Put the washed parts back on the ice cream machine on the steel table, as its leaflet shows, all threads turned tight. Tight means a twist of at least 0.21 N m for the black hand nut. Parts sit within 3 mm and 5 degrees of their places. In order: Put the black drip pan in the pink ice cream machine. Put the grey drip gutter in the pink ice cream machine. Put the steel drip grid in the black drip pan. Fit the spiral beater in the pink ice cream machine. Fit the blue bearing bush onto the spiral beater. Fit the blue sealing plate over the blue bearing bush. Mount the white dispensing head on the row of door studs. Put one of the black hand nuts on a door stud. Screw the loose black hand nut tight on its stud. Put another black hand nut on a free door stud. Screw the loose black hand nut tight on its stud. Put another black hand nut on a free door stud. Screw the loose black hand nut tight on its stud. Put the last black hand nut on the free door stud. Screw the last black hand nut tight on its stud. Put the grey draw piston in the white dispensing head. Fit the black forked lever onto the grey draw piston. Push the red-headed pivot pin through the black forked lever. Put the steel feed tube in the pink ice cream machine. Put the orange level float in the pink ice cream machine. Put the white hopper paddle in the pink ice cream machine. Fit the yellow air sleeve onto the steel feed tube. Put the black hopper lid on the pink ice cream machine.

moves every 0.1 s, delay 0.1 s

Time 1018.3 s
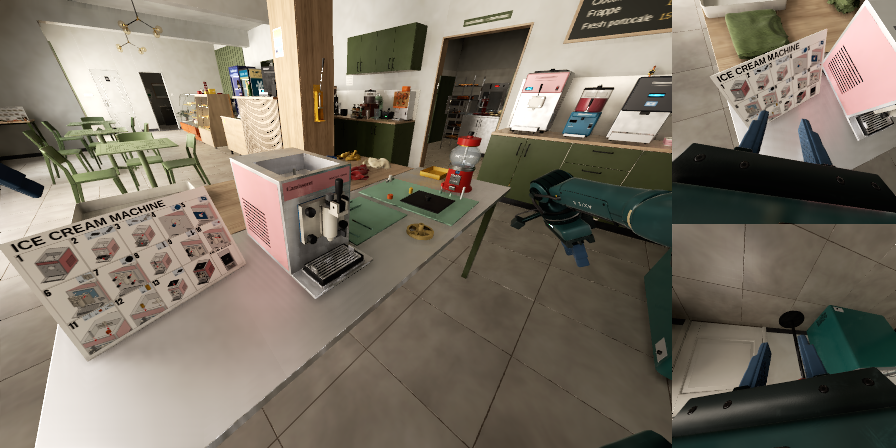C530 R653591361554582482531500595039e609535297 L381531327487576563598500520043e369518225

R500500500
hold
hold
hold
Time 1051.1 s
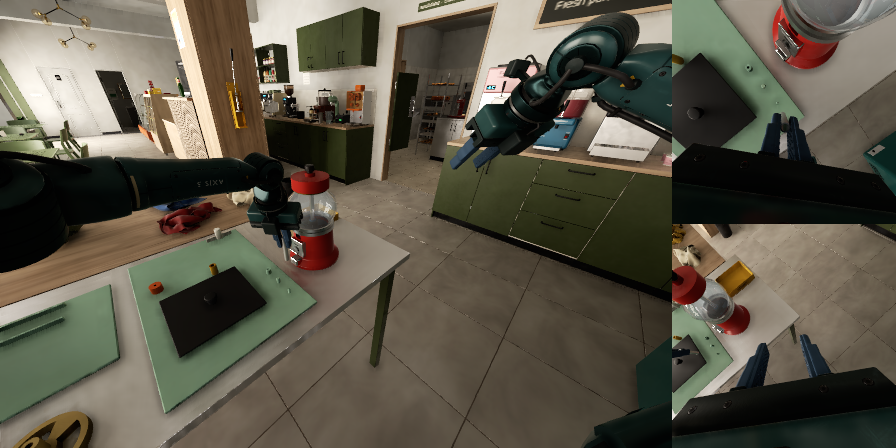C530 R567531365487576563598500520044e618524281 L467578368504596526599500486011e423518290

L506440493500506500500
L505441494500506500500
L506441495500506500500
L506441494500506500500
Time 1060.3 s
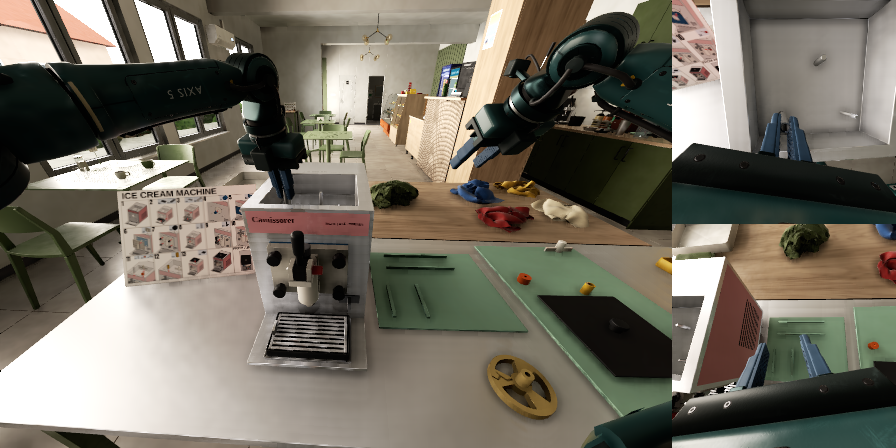C530 R567531365487576563598500520044e618524281 L473548362508596525595500469011e427509287

L500505500
L500505500
L500505500
L500505500
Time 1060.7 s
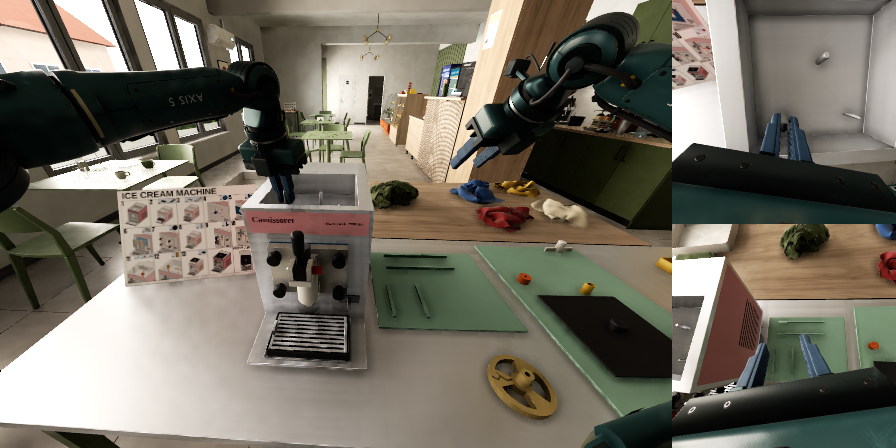C530 R567531365487576563598500520044e618524281 L473551362508596525595500470011e426509287

L500506500499500500500
L500509500
L500511500
L500501501500500500500
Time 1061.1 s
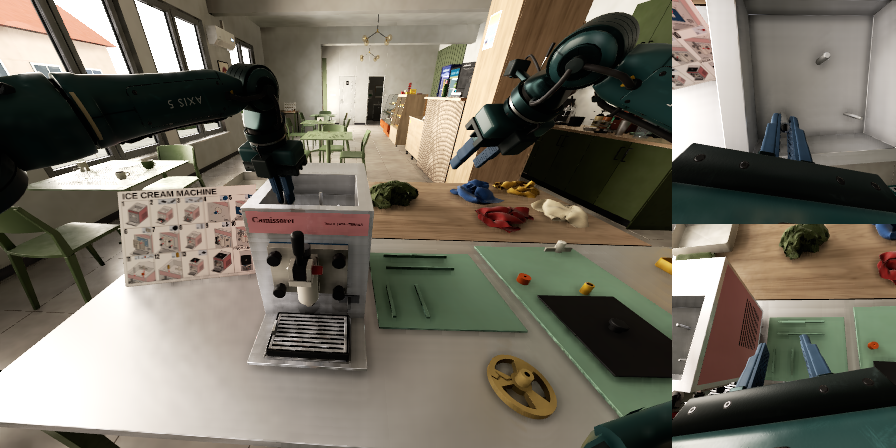C530 R567531365487576563598500520044e618524282 L473551362509596526595500470011e425509287

L500501501499500500500
hold
hold
hold
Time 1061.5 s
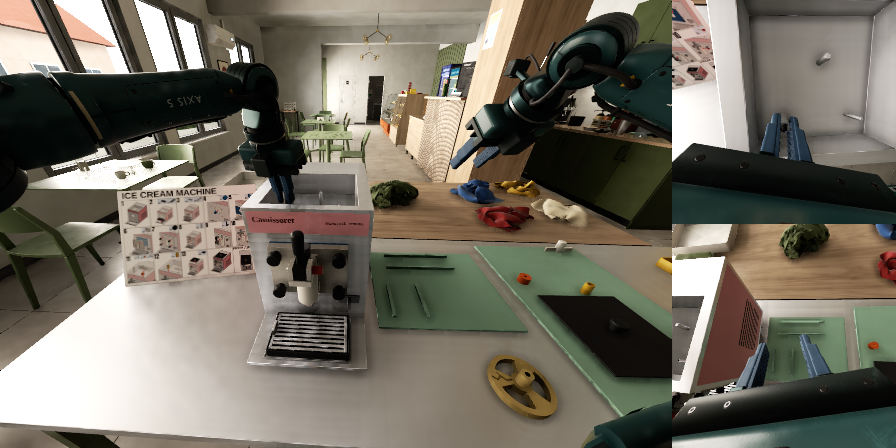C530 R567531365487576563598500520044e618524281 L473551362509596526595500470011e425509287

hold
L501501500499500500500
L501502499
L501503499
L500503499499501500500
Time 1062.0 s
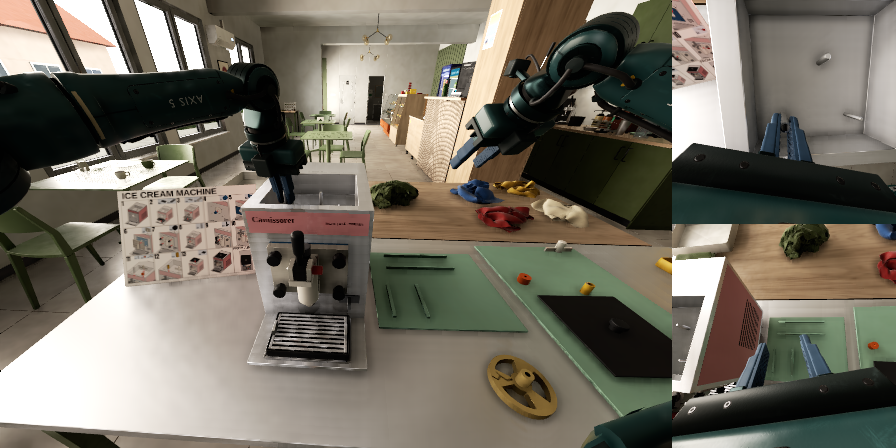C530 R567531365487576563598500520044e618524282 L473551362508596526595500470011e425509287

L500504500
hold
L501504499
L500504499
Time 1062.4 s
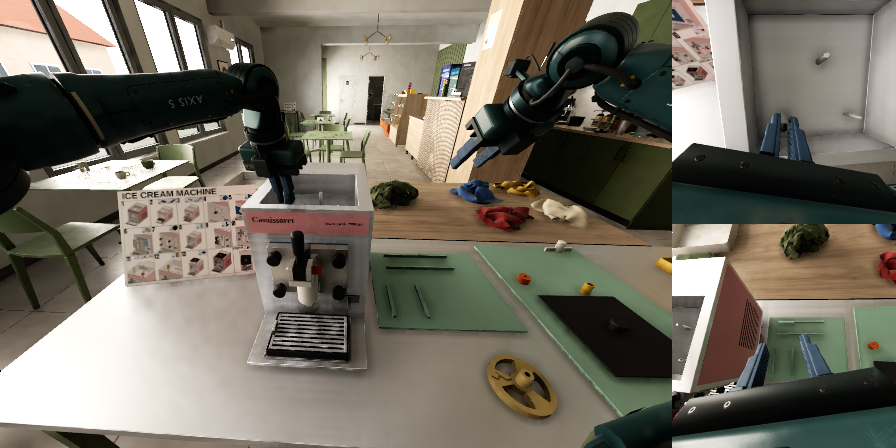C530 R567531365487576563598500520044e618524282 L473551362509596525595500469011e426509287

L499504500
hold
L501505501
hold
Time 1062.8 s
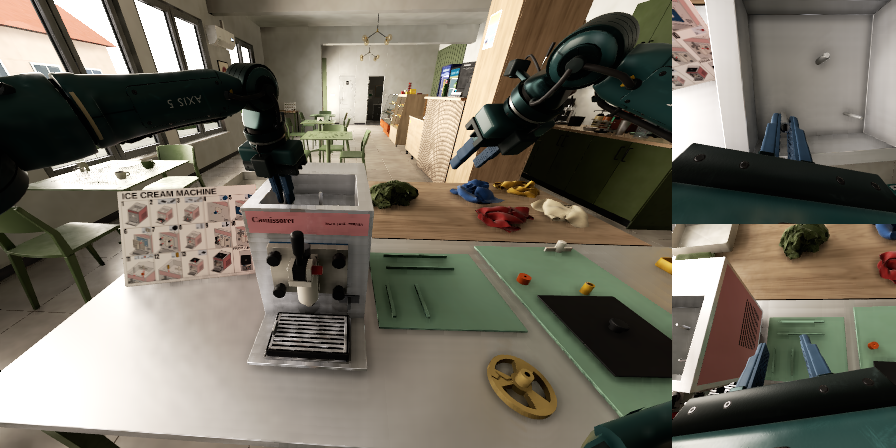C530 R567531365487576563598500520044e618524282 L473551362509596525595499469011e426510287

L501504500
L501504500
L502504499
hold
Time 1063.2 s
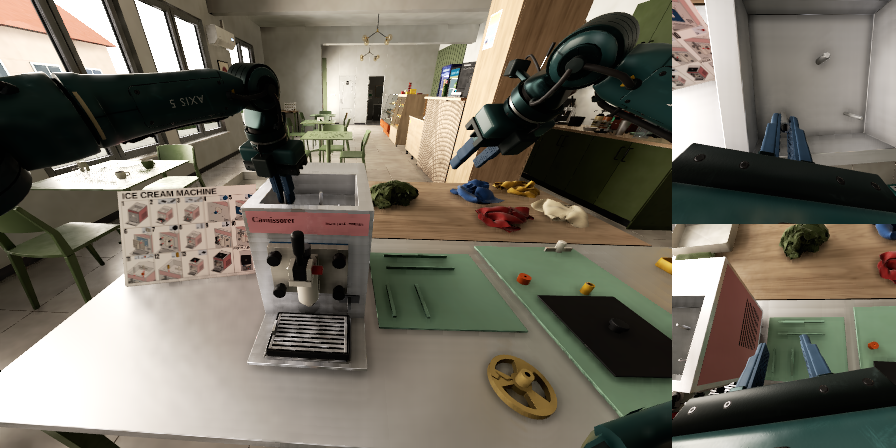C530 R567531365487576563598500520044e619524282 L473551362508596525595500469011e426509287

L501504499
L499504498
hold
L499504500
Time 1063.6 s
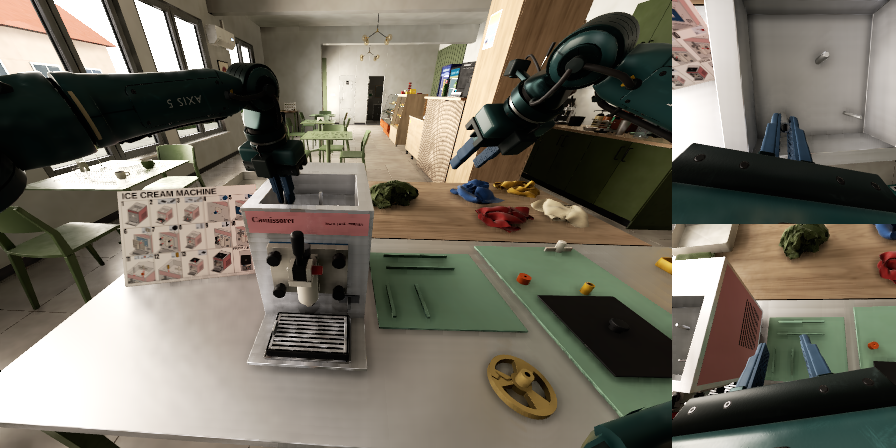C530 R567531365487576563598500520044e618524281 L473551362509596526595499469011e425509287

L498504501
L497505501
hold
L497504503
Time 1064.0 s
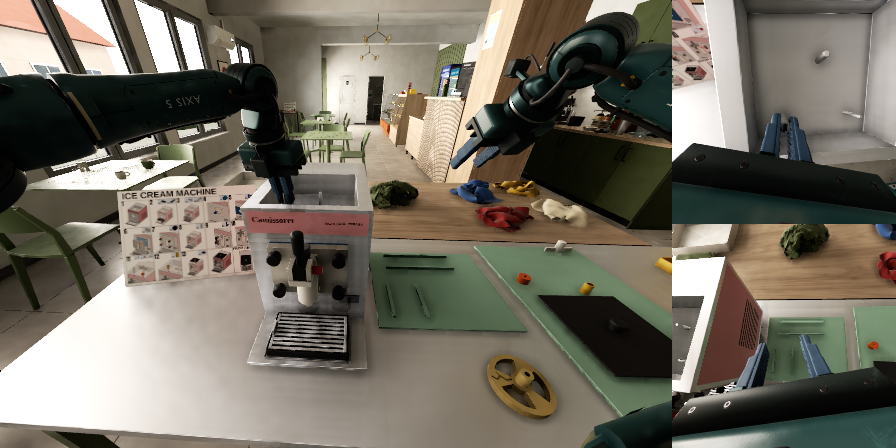C530 R567531365487576563598500520044e618524282 L473551362510596525595499469011e425510287

L497504504
L498505504
L500505503
L501505503
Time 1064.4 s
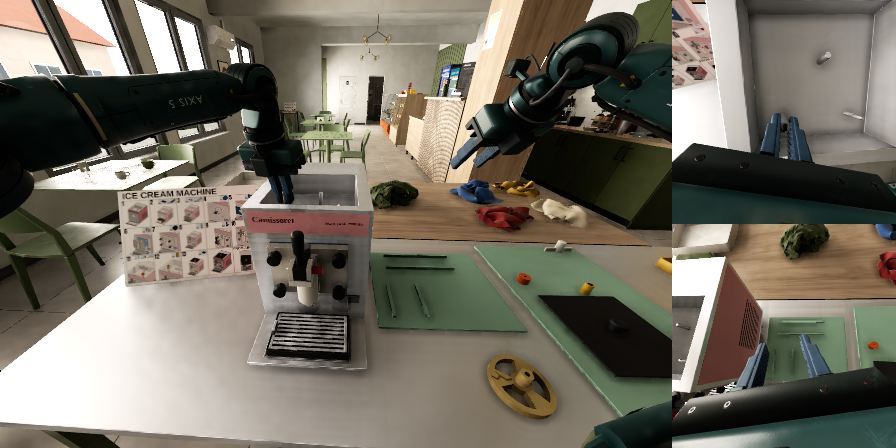C530 R567531365487576563598500520044e618524282 L472551363509597525595499469011e426510288

L502504503
L502504502
L503504501
L503504500
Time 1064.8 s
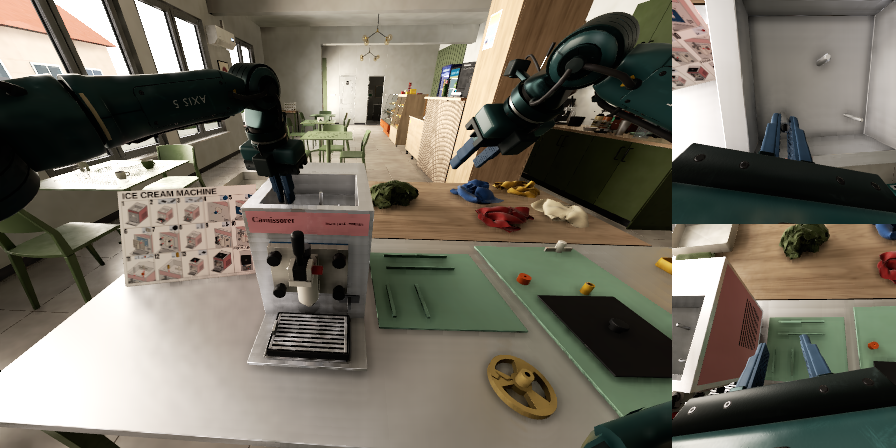C530 R567531365487576563598500520044e619524282 L473551363508597525595500469011e427510288

L503504499
L503504498
L502505497
L501504497
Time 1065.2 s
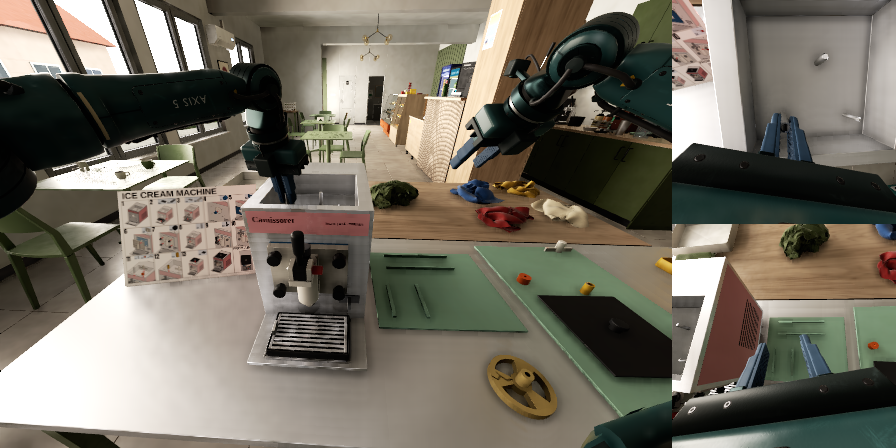C530 R567531365487576563598500520044e618524282 L474551362508596526595500469011e426510287

L500504497
L498504498
L498504498
L497504499
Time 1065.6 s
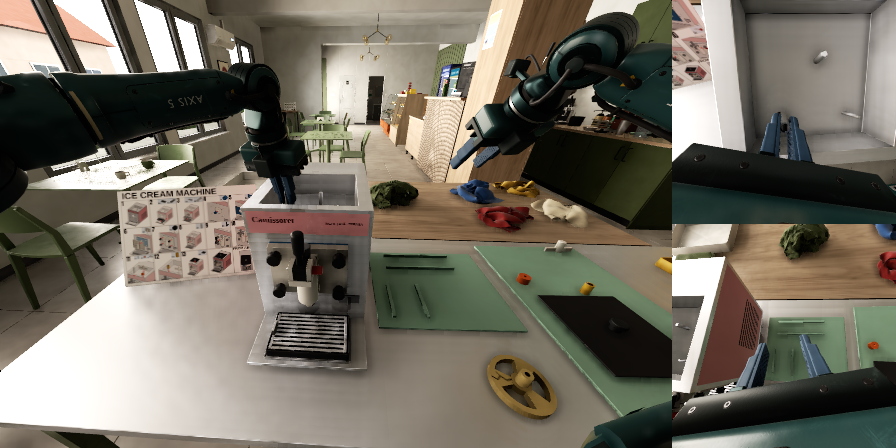C530 R567531365487576563598500520044e618524282 L473551362509596526595499469011e425509287

L497504499
L496504499
L496505500
L496505501
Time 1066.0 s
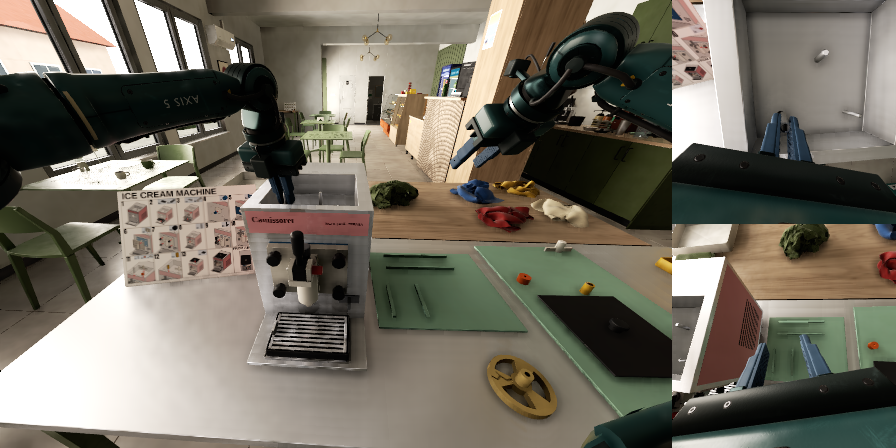C530 R567531365487576563598500520044e618524282 L473551361510596525595498469011e424509287

L496504501
L496504502
L496505502
L498502501
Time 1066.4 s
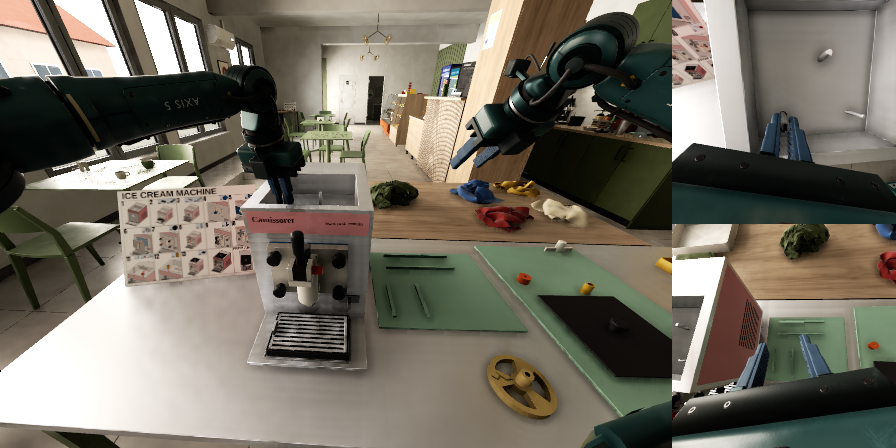C530 R567531365487576563598500520044e618524281 L472552362510597524595498469011e424510287

L499501500
L499502500500499500500
L499503500500500499500
L500505500
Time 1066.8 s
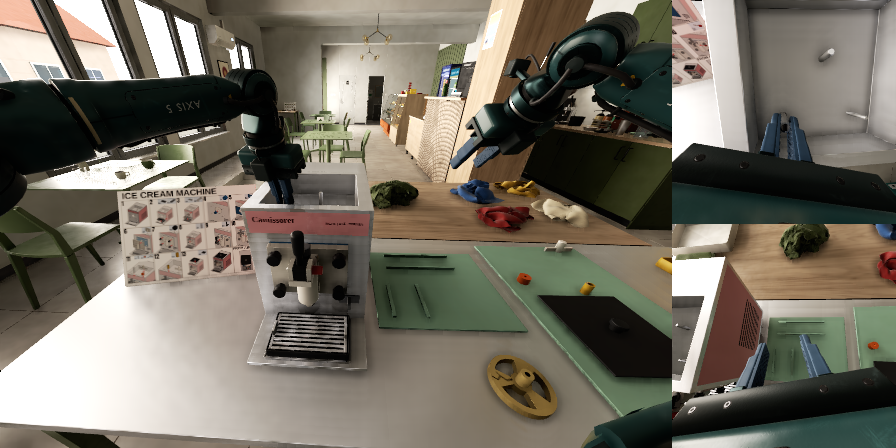C530 R567531365487576563598500520044e618524281 L472553362510596524595498469011e424511287

L500506500500500499500
L500506500
L500505500
L500506500
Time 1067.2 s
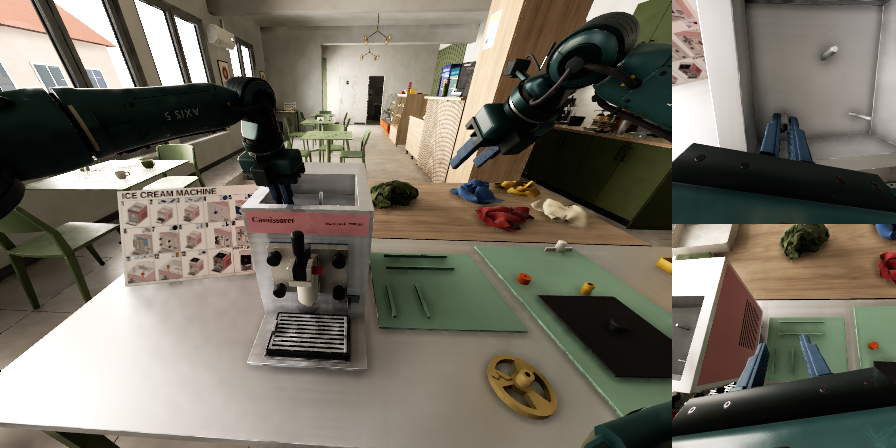C530 R567531365487576563598500520044e618524281 L472555362511596524595497469011e423512287

L500506500
L500508500499500500500
hold
L501509500
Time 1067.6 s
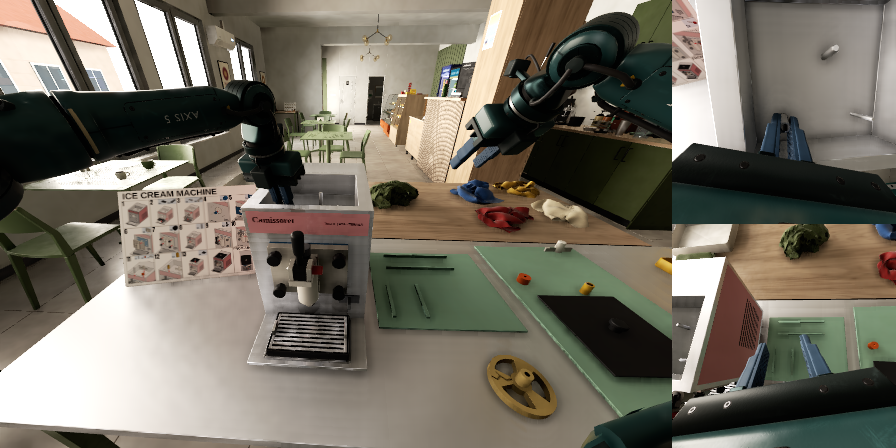C530 R567531365487576563598500520044e618524282 L472556362511596525595497469011e422512288

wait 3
L500508500
L500501501500500500500
hold
hold
R500500500
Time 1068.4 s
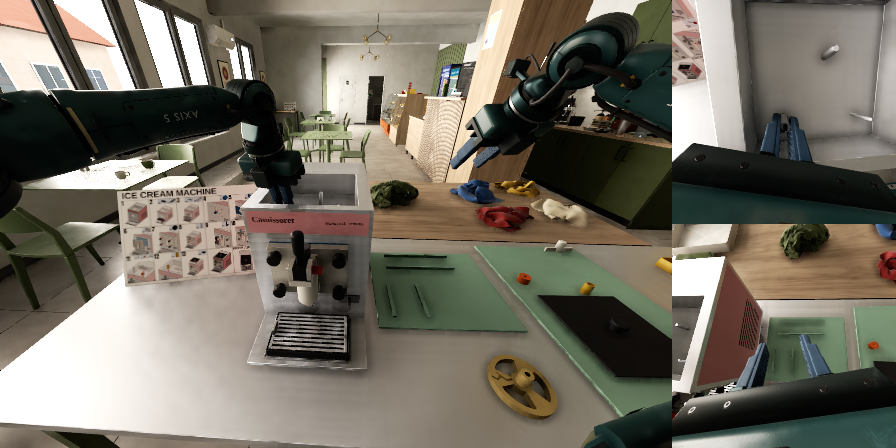C530 R567531365487576563598500520044e618524282 L472556362511596525595497469011e422512287

hold
L500501501500500500515
hold
hold
hold
